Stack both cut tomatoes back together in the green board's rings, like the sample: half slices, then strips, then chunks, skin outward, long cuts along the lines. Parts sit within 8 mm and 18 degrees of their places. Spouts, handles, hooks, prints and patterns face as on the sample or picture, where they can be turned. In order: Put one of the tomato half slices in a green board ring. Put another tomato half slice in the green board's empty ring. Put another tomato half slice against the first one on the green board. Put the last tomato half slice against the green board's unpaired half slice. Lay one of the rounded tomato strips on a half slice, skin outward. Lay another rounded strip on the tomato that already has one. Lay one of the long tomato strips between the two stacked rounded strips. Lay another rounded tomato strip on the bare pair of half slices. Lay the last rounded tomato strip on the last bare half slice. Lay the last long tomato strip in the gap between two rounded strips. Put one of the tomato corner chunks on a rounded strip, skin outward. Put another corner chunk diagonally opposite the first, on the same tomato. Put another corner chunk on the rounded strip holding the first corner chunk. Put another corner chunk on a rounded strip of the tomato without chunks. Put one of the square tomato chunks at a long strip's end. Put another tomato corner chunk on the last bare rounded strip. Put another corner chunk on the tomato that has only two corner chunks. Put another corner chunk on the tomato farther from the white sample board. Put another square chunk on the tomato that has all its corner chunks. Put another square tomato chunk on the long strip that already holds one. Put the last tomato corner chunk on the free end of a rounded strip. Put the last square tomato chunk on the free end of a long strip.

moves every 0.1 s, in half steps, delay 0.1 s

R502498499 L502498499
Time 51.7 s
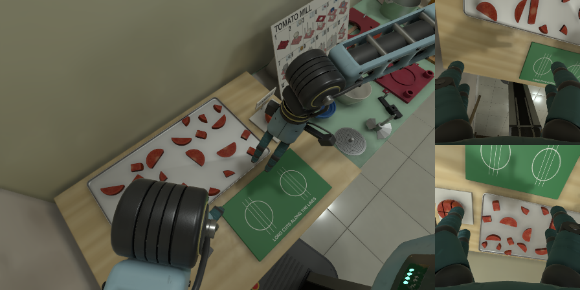C565 R539618308500600500440500420112t519434631i519566631m481566631r481434631e612549327 L490604256500600500560500580112t519566631i519434631m481434631r481566631e486561180

R502494499 L502494499
R502482499e497484500 L502482499e500484503
R502466499e497466500 L502466499e500466503
R502446499e497450500 L503448497e500450503
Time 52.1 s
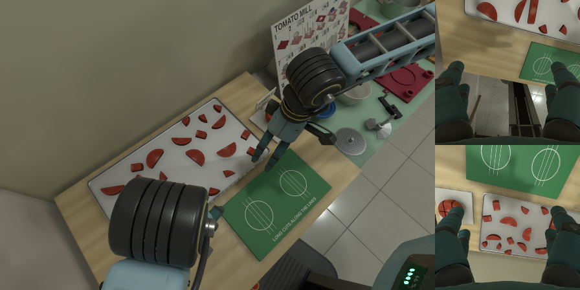C565 R538616308500600500440500420112t519434631i519566631m481566631r481434631e612548327 L490602256500600500560500580112t519566631i519434631m481434631r481566631e486561180

R503434497e499442498 L503434497e500442503
R503432497e499442498 L503432497e500440503
R503436497e497442500 L502436499e500442503
R502440499e497444500 L502442499e500444503
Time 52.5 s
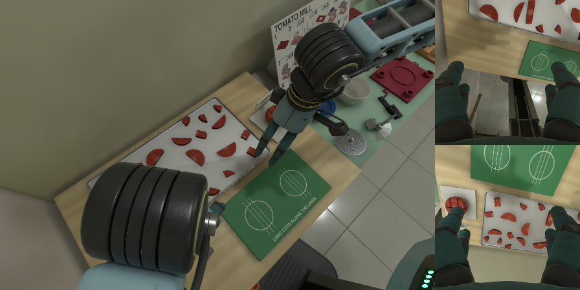C565 R539606308500600500440500420112t519434631i519566631m481566631r481434631e612540327 L490592256500600500560500580112t519566631i519434631m481434631r481566631e486552180

R502442499e497444500 L502442499e500444503
R502444499e497446500 L500444497e500446503
R500450497e496448501 L500450497e498448501
R502462496e494454502 L502462496e497454500
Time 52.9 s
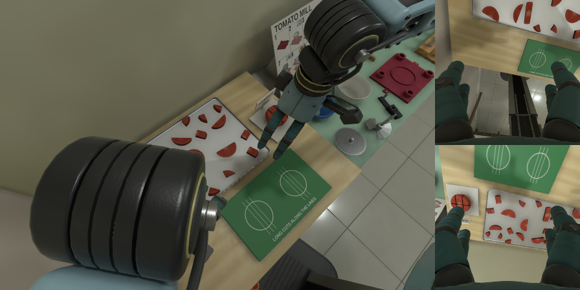C565 R539597308500600500440500420112t519434631i519566631m481566631r481434631e612530327 L490583256500600500560500580112t519566631i519434631m481434631r481566631e486543180

Re494470502 L503478497
hold
hold
hold
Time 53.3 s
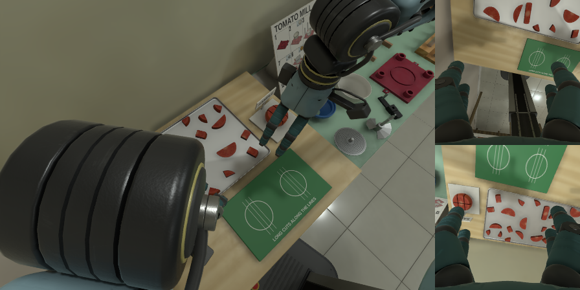C565 R539593308500600500440500420112t519434631i519566631m481566631r481434631e612524327 L490579255500600500560500580112t519566631i519434631m481434631r481566631e485537180

hold
hold
R502498499 B501500499
B508499492
B519497481
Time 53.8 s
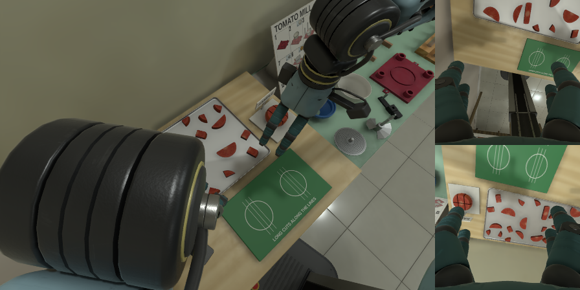C565 R539593308500600500440500420112t519434631i519566631m481566631r481434631e612524327 L490579256500600500560500580112t519566631i519434631m481434631r481566631e485537180

B531494470
B539492463
B544492458
B544492457
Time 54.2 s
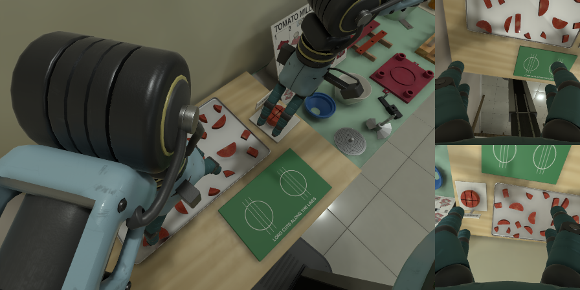C565 R539593318500600500434500424112t519434631i519566631m481566631r481434631e612524335 L487579269500600500565500576112t519566631i519434631m481434631r481566631e475537199

B540492461
B533493468
B523496477
B511498488
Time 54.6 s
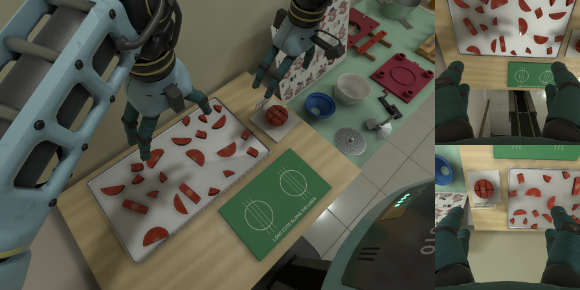C565 R540594343500600499425500434112t519434631i519566631m481566631r481434631e616524346 L482580301500600499575500566112t519566631i519434631m481434631r481566631e463537227

hold
R502496491 L500498490
hold
hold
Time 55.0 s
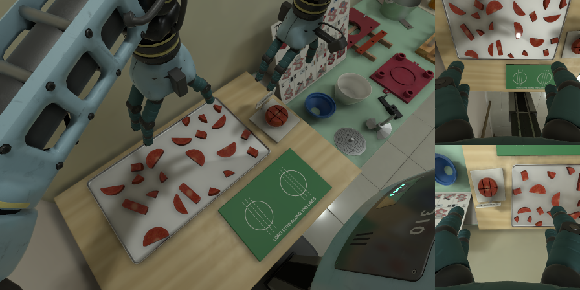C565 R542593345500600500424500435112t519434631i519566631m481566631r481434631e617524348 L483579304500600500576500565112t519566631i519434631m481434631r481566631e461536231

hold
hold
hold
hold
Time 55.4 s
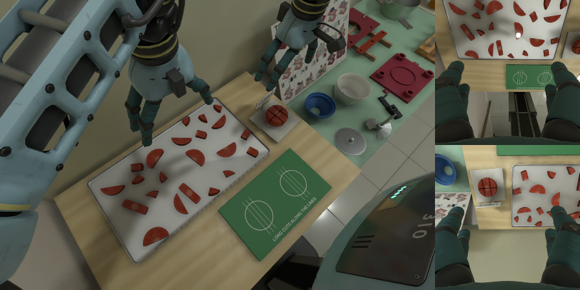C565 R541593346500600499424500435112t519434631i519566631m481566631r481434631e617524348 L482579305500600500576500565112t519566631i519434631m481434631r481566631e462537232

hold
hold
hold
R495506496500492500500t500502500i500498500m500498500r500502500 L493506502500508500500t500498500i500502500m500502500r500497500
